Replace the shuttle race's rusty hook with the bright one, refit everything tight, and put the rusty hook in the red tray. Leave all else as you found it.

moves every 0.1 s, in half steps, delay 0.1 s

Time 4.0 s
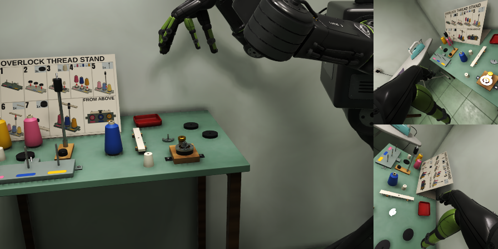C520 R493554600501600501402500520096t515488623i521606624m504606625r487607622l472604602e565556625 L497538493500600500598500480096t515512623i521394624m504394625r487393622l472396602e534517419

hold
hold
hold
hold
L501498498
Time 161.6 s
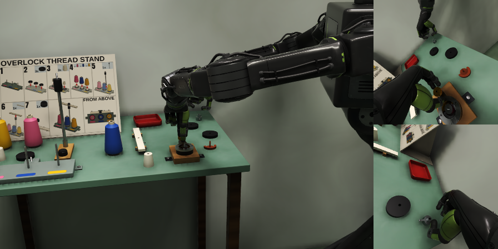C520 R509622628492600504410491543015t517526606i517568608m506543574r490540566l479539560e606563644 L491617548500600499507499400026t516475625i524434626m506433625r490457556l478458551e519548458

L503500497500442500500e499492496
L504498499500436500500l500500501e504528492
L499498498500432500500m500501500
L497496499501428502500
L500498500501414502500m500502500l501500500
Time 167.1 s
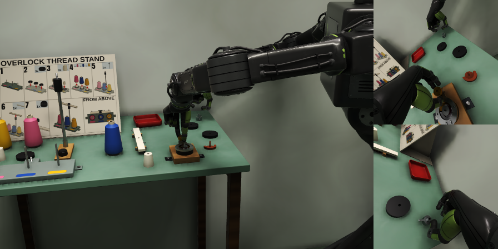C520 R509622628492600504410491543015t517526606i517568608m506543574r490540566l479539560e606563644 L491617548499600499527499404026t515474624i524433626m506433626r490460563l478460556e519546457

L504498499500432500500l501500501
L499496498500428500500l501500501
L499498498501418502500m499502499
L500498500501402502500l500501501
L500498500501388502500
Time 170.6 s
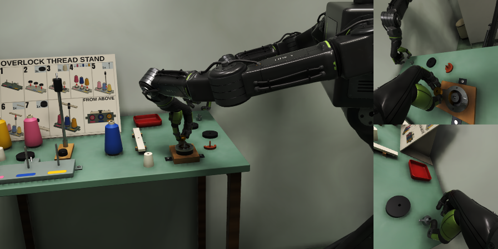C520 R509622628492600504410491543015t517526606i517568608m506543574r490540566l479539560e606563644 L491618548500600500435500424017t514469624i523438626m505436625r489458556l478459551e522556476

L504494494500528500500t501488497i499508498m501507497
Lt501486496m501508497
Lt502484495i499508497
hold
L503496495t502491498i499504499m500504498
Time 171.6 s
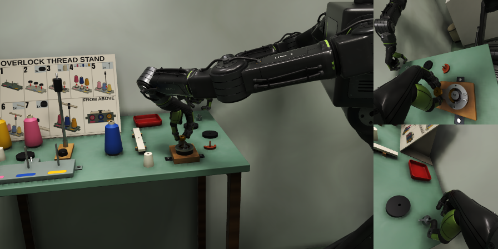C520 R509622628492600504410491543015t517526606i517568608m506543574r490540566l479539560e606563644 L491617547499600499433499425024t513473624i524435626m507433626r489458556l478459551e523556481

L504498501502432499500
L503500501500422500500e495488420
L502498499500418500500t501500500i500499500m500501500r500500503l500500503
L504498499500424500500r500501504l500501503
L504500499500432500500t501500500r500502507l501502506
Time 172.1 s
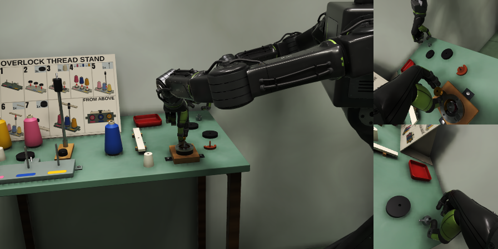C520 R509622628492600504410491543015t517526606i517568608m506543574r490540566l479539560e606563644 L491617548500600499495499400026t514474624i524433626m506432626r490458558l478459553e520553460

L502498499500434500500t501500500
L501498497500434500500r500501504l501501504e499488490
L503498497500434500500
L501500497500434500500
L499498498500432500500m500501499
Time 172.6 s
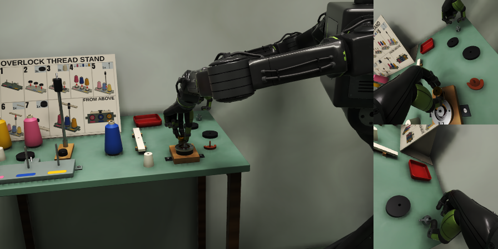C520 R509622628492600504410491543015t517526606i517568608m506543574r490540566l479539560e606563644 L492617548500600499552499415027t515474624i524433626m507432626r490460565l479461559e520548455

L500498500500418500500
L500498500501398502500
L500496500501386502500e507528578
L501496502500382500500
L501498502498382501500r500500501
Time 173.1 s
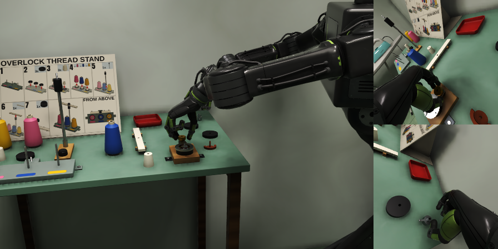C520 R509622628492600504410491543015t517526606i517568608m506543574r490540566l479539560e606563644 L491617548500600501599500485026t515474624i524433626m507433625r490460565l479461559e521555466

L502500499498382501500t500499500i500503499m500501500l500500501e529522613
L501498497498384501500t500495500i500507499m500505500
L503498497497388499500i500506500e539496611
L505500496499414498500t500495500i500504500m500505500
L503498497500458500500t501497499i499501499m500501499
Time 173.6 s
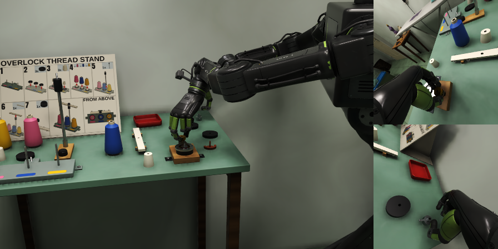C520 R509622628492600504410491543015t517526606i517568608m506543574r490540566l479539560e605563644 L491617549500600500562500579020t514471625i524437626m507435626r490460566l478461560e528559494

L503498497500514500500t502491497i499505498m499505498r500500498l501500498
L503498497500568500500t502485495i498508497m499507496r500500497e471490444
L503498497500600500500t501485495i498509497m499508497l501499497
L503498497500614500500t500490497i499507498m500505498r500500497
L503498497502616499500t499489497i499508498m500505498r500500497l501500498
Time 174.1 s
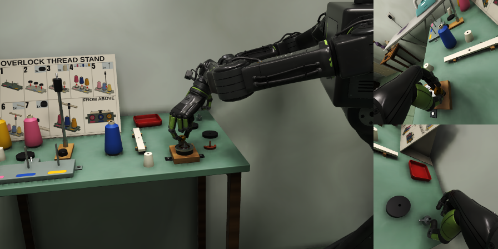C520 R509622628492600504410491543015t517526606i517568608m506543574r490540566l479539560e605563644 L491617549500600500589500546017t516469624i524437625m506437625r490460563l479460557e525557487

L503498497501616497500t499487496i499509497m500506498l500500498
L503498497499618498500t499485496i498510497m500507498r500500497l500500498e485476404
L503498497502618499500l500500498
L503498495502608499500r500499497l500499498e496470430
L503498495502588499500t500486496m500508497l500499498
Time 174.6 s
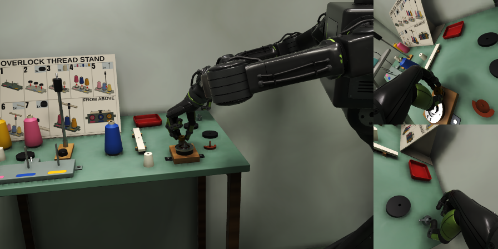C520 R509622628492600504410491543015t517526606i517568608m506543574r490540566l479539560e606563644 L491617548500600499582499443016t515468624i524437625m506436625r490460559l478460554e520552461

L503498497502574499500
L503498497501568497500t500487496r500499499l500499498
L503498497501564497500
L503498497502562499500
L503496497502562499500r500499499
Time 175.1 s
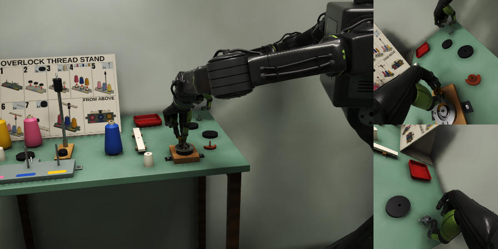C520 R509622628492600504410491543015t517526606i517568608m506543574r490540566l479539560e606563644 L491617548500600499530499405016t514468624i524437625m505436625r490458557l478458551e519547455

L502496499502566499500
L502496499502572499500e508550544
L503494497502580499500
L503496497504580499500t500490497i499507498m501506497r500499500
L503496497502574499500t501489497i499508498m501507497
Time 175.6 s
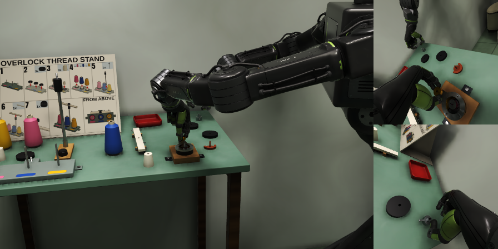C520 R509622628492600504410491543015t517526606i517568608m506543574r490540566l479539560e606563644 L491618548499600500465500406017t514469624i523438625m505436625r490458556l478458551e521556463

L503496495500566500500t501486496m500508497
L501496496500564500500t502485495i499508497
L503496495500546500500
L503496495501522502500t502488496i499507497m500507497
Lt501489497i499505499m500505498
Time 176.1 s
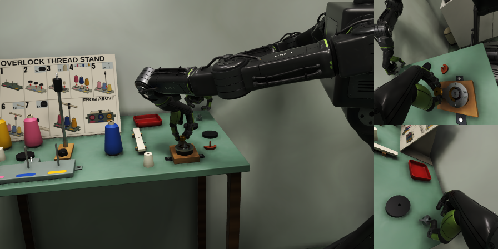C520 R509622629492600504410491543015t517526606i517568608m506543574r490540566l479539560e606563644 L491618548501600500423501436017t514470624i524439625m506437625r490457556l478458551e524555487

Lt501487496i499506498m500506497
Lt502486496i498507498m500507497
L503496495498500501500t501494499i499504499m500504499
Lt500501500i501500500m500500501
L503496495498484501500t500503500i501498500m500498500
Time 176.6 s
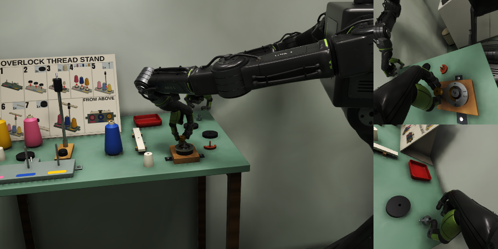C520 R509622628492600504410491543015t517526606i517568608m506543574r490540566l479539560e606563644 L491618548500600500422500438018t513470624i524438625m506436625r490457556l478458551e525555488

L503496495498458501500t500503500i500497500m500497500e481506428
L503496497500442500500m500498499
L503496497502438499500
L504498499500430500500e493498420
L504500501500422500500
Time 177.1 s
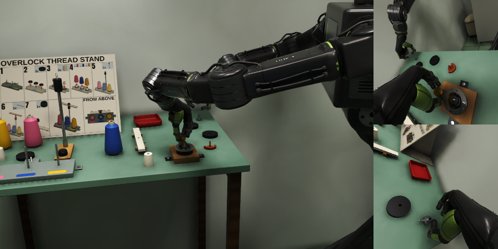C520 R509622628492600504410491543015t517526606i517568608m506543574r490540566l479539560e606563644 L491617547500600500455500411024t513473624i524435625m506433625r490457556l478458551e521556471

L503498501500418500500e494470437
L504498499500424500500t501500500i500499500r500501501l500501501
L504498499500432500500r500501502
L504500499500436500500l500500501e498482486
L501498497500436500500r500500502l501500501
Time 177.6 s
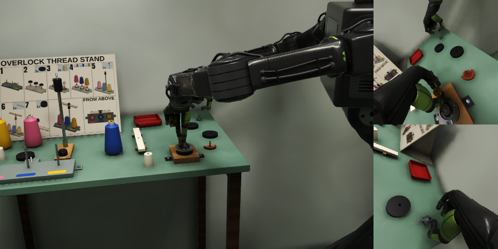C520 R509622628492600504410491543015t517526606i517568608m506543574r490540566l479539560e606563644 L491617548499600499522500402024t514473624i524434625m506433625r490458557l478459551e520549456

L501498497500434500500l501500501e501508502
L499498498500432500500l500500501
L499498498502430499500l500500501
L500496500500414500500
L502498499498396501500e504526562
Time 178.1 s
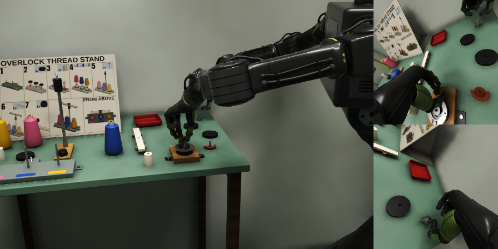C520 R509622628492600504410491543015t517526606i517568608m506543574r490540566l479539560e606563644 L491617548501600500575499434025t514473624i524433625m506432625r490458559l478459553e520551456

L501498502499386503500
L501498502499382503500e514524599
L502498499500382500500r500501501
L502498499500382500500t501497500i500504500m501503500r500502507l501502506
L501500497497386499500t501496500i500505500m501504500e537512612
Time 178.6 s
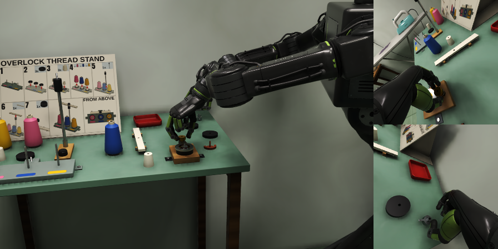C520 R509622628492600504410491543015t517526606i517568608m506543574r490540566l479539560e605563644 L491617549500600501594500533024t514473624i524434625m506433625r490458560l478459553e523558478

L501500497497388499500t501496500i500505500m500504500e539490613
L503496497498422501500t501500500i500501500m499500500l500500502
Lt501493498i499503499m500502499r500500499l500499500
L503498497500526500500t502487496i498506497m500506497r500500497l500500498
L503498497502576499500t501486496i498508497m500507497l501500497e467490433
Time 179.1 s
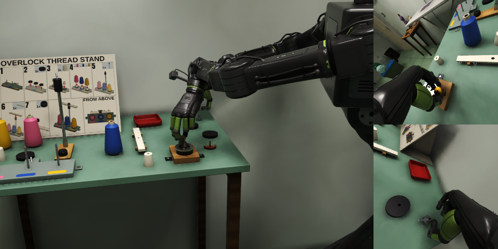C520 R509622629492600504410491543015t517526606i517568608m506543574r490540566l479539560e605563644 L491618549500600500556501583019t515470624i524436626m506435625r490460565l479461559e530559498

L503498497502604499500i499509498r500500497l501500497
L503498497500614500500t500491498i499507499m500505499r500500497
L503498497500616500500t500490497i499508498l500500498
L503498497500616500500t500488496m500505498r500500497l500500498
L503498497501618497500t500486496i498509497m500506498l500499498
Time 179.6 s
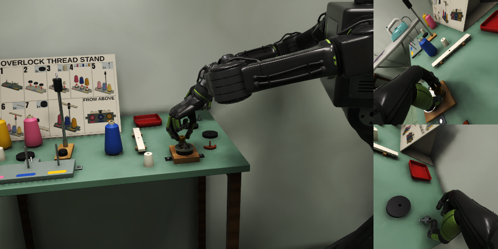C520 R509622628492600504410491543015t517526606i517568608m506543574r490540566l479539560e605563644 L491617548500600499600500500017t516469624i524437626m506437625r491460561l479461555e522555475

L503498497501618497500t500486496i498510497m500507497r500499497l500499498e492472418
L503498497502604499500l500499498
L503498497502584499500r499499498l500499498
L503498497501570497500e497476484
L503498497501566497500
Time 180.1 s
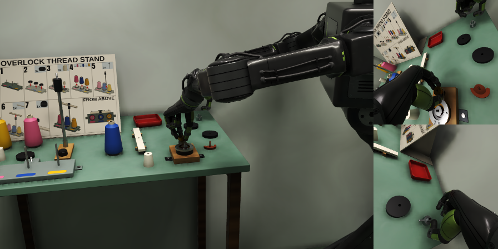C520 R509622628492600504410491543015t517526606i517568608m506543574r490540566l479539560e606563644 L491617548499600499559499419017t515468624i524436626m506436625r490459557l479459552e520549456

L504498499501564497500t500487496r500499499l500499499
L504496499502562499500
L504496499504560499500
L504496499503562497500e508550525
L504494499501572497500
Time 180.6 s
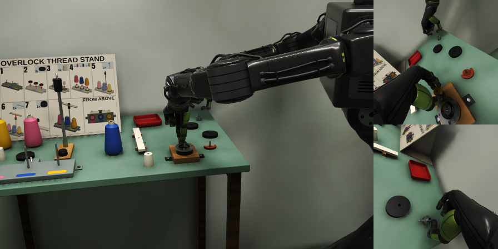C520 R509622628492600504410491543015t517526606i517568608m506543574r490540566l479539560e606563644 L491618548499600500506500400017t514468624i524437626m506436625r490458556l478458551e520549456

L503494497502580499500
L503496497502580499500
L503496497502572499500
L503496495500566500500
L503496495500564500500t503486496r500499500
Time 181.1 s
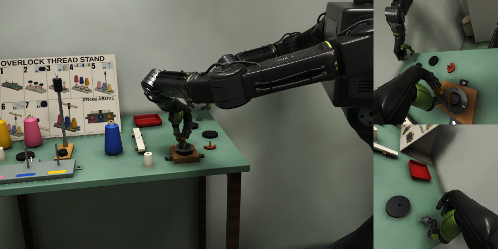C520 R509622628492600504410491543015t517526606i517568608m506543574r490540566l479539560e606563644 L491618548500600500441500419017t513469624i524438626m506436625r490458556l478458551e522557472

L503496495500544500500
L505494496500518500500
L504494494
hold
Lt502486496i499507498
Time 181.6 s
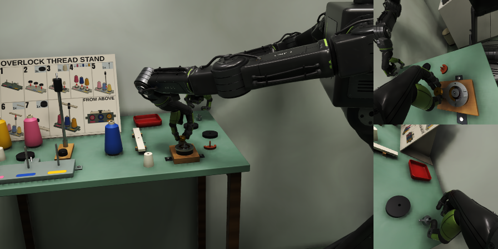C520 R509622628492600504410491543015t517526606i517568608m506543574r490540566l479539560e606563644 L491618548500600501422501437017t514469624i524438625m506436625r490457556l478458551e524555488

L504496494498500501500t501494499i499503499m500503499
Lt500501500i500499500m500499500
L503496495498482501500t500502500i500497500m500497500
L503496497498456501500t501503500i500496500m500496500e483508428
L503498497500442500500
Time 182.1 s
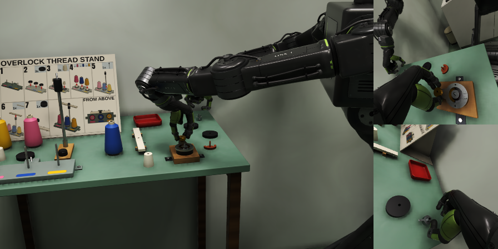C520 R509622628492600504410491543015t517526606i517568608m506543574r490540566l479539560e606563644 L491618548500600499428500430022t513472624i524436626m506434625r490457556l478458551e524555485

L503498497502438499500i500497500m500500499r500500501l500500501
L502498499500428500500m500501500r500501502l500502504e492496418
L503498501500420500500r500502506l500501503
L504498501500420500500e493468439
L504498499500426500500r500501504l500500502
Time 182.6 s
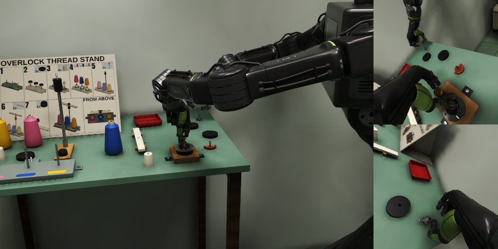C520 R509622628492600504410491543015t517526606i517568608m506543574r490540566l479539560e606563644 L491618548500600500485500401025t514473624i524433626m506433625r490459560l478459554e521555462

L501498497500434500500
L502498499500440500500r500500502e498474486
L504498499500440500500t501500500l501500501e500496494
L504498499500436500500l501500501
L499500498500432500500
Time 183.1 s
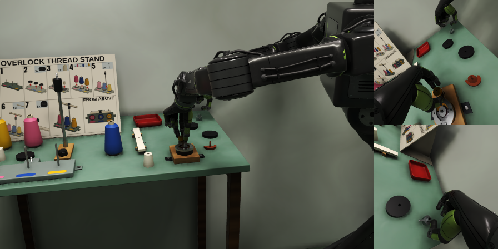C520 R509622628492600504410491543015t517526606i517568608m506543574r490540566l479539560e606563644 L492617548500600500542500409026t515473624i524432626m506432625r490459564l478459556e519547455

L499498498500430500500l500501501
L500496500500418500500
L500498500501398502500
L500498500501386502500e507530580
L501498502498382501500r500500501l501500501
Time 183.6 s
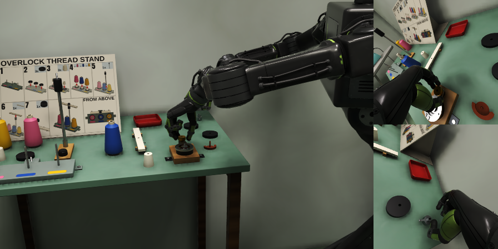C520 R509622628492600504410491543015t517526606i517568608m506543574r490540566l479539560e606563644 L492618548500600500594500467025t515473624i524432626m506433625r490459564l478460557e520553462

L500498500498382501500
L502498499498384501500t500498500i500503500m500502500r500500502l500500502e529520608
L501498497498384501500t500495500i500506500m500505500
L503498497497388499500e541496611
L505500496499418498500t500501500i500506500m500505500
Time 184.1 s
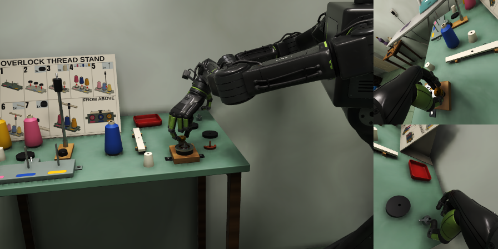C520 R509622628492600504410491543015t517526606i517568608m506543574r490540566l479539560e605563644 L491618549500600500574500567020t515471625i524436626m506436626r490459566l478461559e526560489

L503498497500464500500t501496499i499503499m500502499
L503498497500520500500t502489497i498505498m500505497r500500497l501500498e491494486
L504498499500572500500t502482495i498507497m500507496
L503498497500604500500i498509497m500508497r500500497l501500497
L503496497502614499500i499510497m500508497r500500497
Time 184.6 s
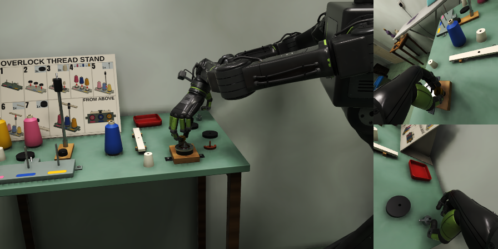C520 R509622628492600504410491543015t517526606i517568608m506543574r490540566l479539560e605563644 L491618549500600500579500562017t516469624i524437626m506437625r490459564l479460557e527558492

L503496497502616499500t500484495l500500498
L503498497502616499500r500500497l500500498e478476400
L503498497500616500500t499484495r500500497l500499498
L503498497502616499500e492474418
L503498497501606497500t499485495r500499497l500499498
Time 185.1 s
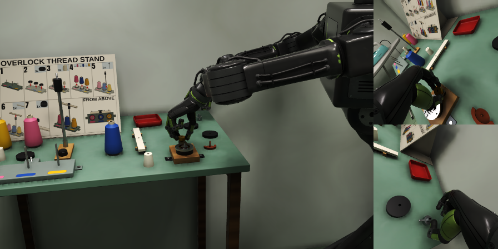C520 R509622628492600504410491543015t517526606i517568608m506543574r490540566l479539560e606563644 L491618548500600499591500459017t516469624i524437626m506437625r490459560l479460554e520553465

L505498496501586497500
L506498498501570497500e497474484
L504498499501564497500r499499499l500499499
L503498497502562499500
L503496497502560499500
